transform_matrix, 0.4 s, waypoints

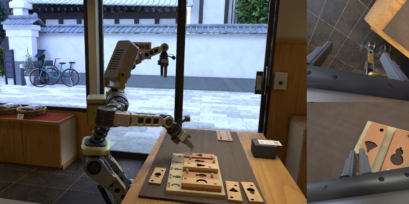R 400 -405 933, 69 19 -70, 26 -96 0, 9. L 432 376 1220, 0 0 -100, 0 -100 0, 110. Base. Camera -35 -1646 1403, 19 96 -19, 98 -19 2
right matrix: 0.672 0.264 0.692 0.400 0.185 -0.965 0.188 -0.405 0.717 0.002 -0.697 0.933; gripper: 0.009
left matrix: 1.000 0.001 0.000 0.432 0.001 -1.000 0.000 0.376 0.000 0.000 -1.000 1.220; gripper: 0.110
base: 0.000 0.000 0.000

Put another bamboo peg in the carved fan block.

right matrix: 0.683 0.254 0.685 0.399 0.180 -0.967 0.179 -0.406 0.708 0.001 -0.707 0.913; gripper: 0.000
left matrix: 1.000 0.001 0.001 0.432 0.001 -1.000 0.000 0.376 0.001 0.000 -1.000 1.220
